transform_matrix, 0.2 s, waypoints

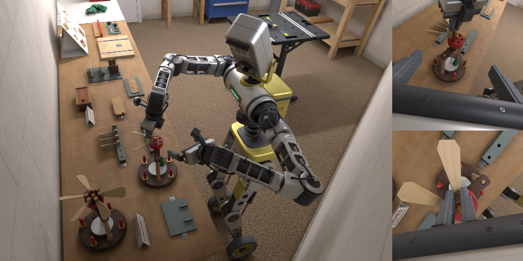R 498 24 244, 15 -18 -97, -61 -79 5, 11. L 404 217 337, 32 -82 -47, -93 -36 0, 110. Base. Camera 636 944 1101, -26 -70 -67, -95 31 5
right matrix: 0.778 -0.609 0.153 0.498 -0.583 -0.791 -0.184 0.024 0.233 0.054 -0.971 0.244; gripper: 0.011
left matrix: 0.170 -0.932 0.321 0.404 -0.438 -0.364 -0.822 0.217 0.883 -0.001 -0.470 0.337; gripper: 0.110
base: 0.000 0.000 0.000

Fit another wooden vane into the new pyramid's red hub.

right matrix: 0.778 -0.609 0.152 0.498 -0.583 -0.791 -0.186 0.024 0.233 0.056 -0.971 0.244; gripper: 0.026
left matrix: 0.171 -0.932 0.321 0.404 -0.438 -0.364 -0.822 0.217 0.882 0.000 -0.471 0.336
